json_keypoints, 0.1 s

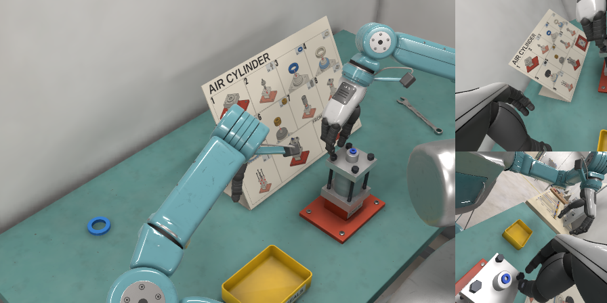R 537 -71 189, 1 -1 -100, -23 97 -2, 7, tips 15 32 123, 16 62 126, 6 45 63. L 526 191 231, 0 0 -100, -96 28 0, 63, tips 15 -8 125, 21 -86 126, 4 -86 126. Base. Camera -159 618 1005, 64 -39 -66, -52 -85 0
{"right": {"points": [535.2, -69.2, 308.7, 539.6, -83.8, 189.0, 533.5, -57.6, 188.6], "thumb": [15.2, 31.8, 123.5], "index": [15.6, 62.3, 125.7], "middle": [6.2, 45.2, 63.1]}, "left": {"points": [525.6, 190.9, 351.3, 485.7, 202.1, 231.2, 565.9, 179.2, 231.4], "thumb": [14.7, -7.7, 124.8], "index": [21.1, -86.1, 125.8], "middle": [4.2, -86.0, 125.7]}, "base": [0.0, 0.0, 0.000]}

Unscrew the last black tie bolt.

{"right": {"points": [537.2, -78.2, 316.8, 533.9, -92.4, 196.8, 541.5, -65.0, 196.7], "thumb": [15.3, 30.7, 124.0], "index": [15.6, 64.6, 124.8], "middle": [6.2, 43.7, 68.7]}, "left": {"points": [525.6, 190.9, 351.0, 485.6, 202.2, 230.9, 565.9, 179.2, 231.1], "thumb": [14.8, -7.3, 124.8], "index": [21.0, -86.3, 125.8], "middle": [4.2, -85.1, 125.1]}, "base": [0.0, 0.1, 0.000]}
